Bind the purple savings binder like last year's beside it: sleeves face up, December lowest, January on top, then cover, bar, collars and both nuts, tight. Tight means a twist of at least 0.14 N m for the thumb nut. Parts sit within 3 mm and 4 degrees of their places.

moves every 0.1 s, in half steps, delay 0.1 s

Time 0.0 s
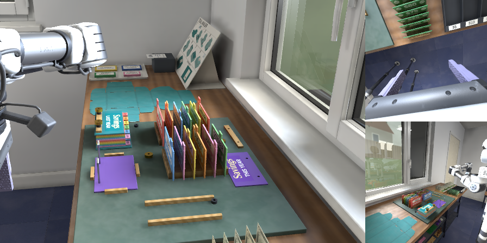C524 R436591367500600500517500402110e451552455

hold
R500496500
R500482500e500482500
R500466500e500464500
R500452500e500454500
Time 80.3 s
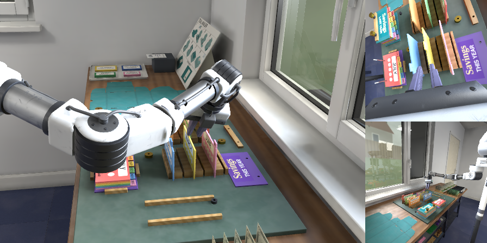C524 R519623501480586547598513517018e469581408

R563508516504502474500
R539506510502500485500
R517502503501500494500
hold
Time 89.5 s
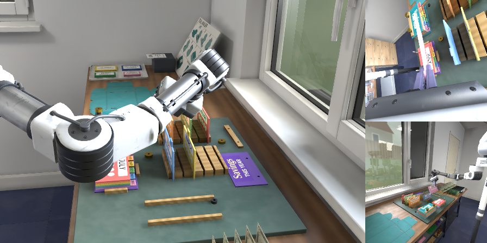C524 R485609489441570541579559514003e462584397

R449530494493500538500e489532503
R449532494493500538500e488538504
R451532495493500538500e485540505
R454530495494500536500e485538505
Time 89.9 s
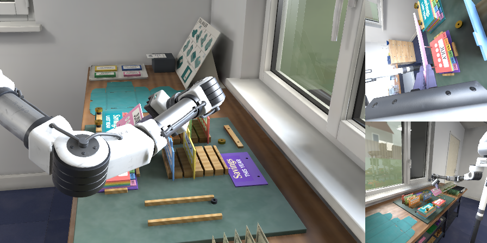C524 R473616488423551538559580510003e460591397

R455530496494500536500
R460534496495500535500
R469538497494498532500
R484538499495498523500
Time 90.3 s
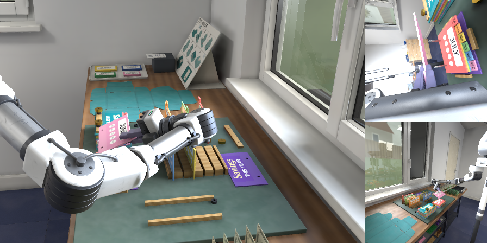C524 R464623487412531536535593507003e456600399

R494534501498500515500
R500520500
R500506500499500502500
hold
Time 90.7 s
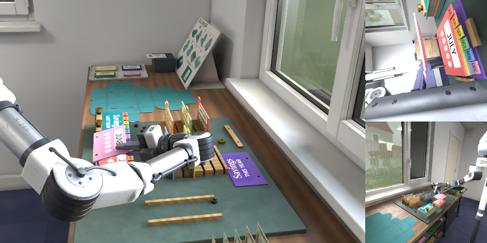C524 R462629487409522536526597505003e455604401

hold
hold
R501502498
R501506498
R502508501
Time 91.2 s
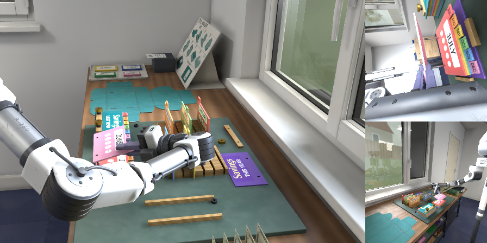C524 R462629487409523535526597505003e455604401

R501508503
R500508500e502498501
R500508500e500498500
R500508500e499502502
